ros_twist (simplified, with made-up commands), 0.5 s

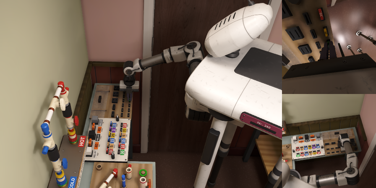R 722 -149 23, 0 1 -100, -84 -55 0, 4. Base. Camera -33 845 1156, 42 -62 -66, -82 -57 1

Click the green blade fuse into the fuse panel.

twist: {linear: {x: -0.049, y: 0.089, z: 0.051}, angular: {x: 0.00, y: 0.00, z: 0.00}}
gripper: {position: 0.000}
cmd_vel: {linear: {x: 0.000, y: 0.000}, angular: {z: 0.000}}
